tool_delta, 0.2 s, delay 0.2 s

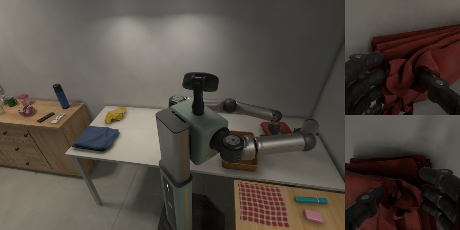R 826 1034 1076, 14 82 55, -2 56 -83, 43, tips 0 -31 145, 23 29 147, 0 29 147, -23 32 148. L 680 1030 1087, 38 81 44, -1 -48 88, 42, tips 0 31 145, 23 -32 147, 0 -29 147, -23 -29 146. Base. Camera 1108, -4 58 81, 100 7 0

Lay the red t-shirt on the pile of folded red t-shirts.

R497528474484500499500t500500500i500500500m500500500r500499499 L498471476510500498501t500501500i500503500m500500500r500499500 B500500500
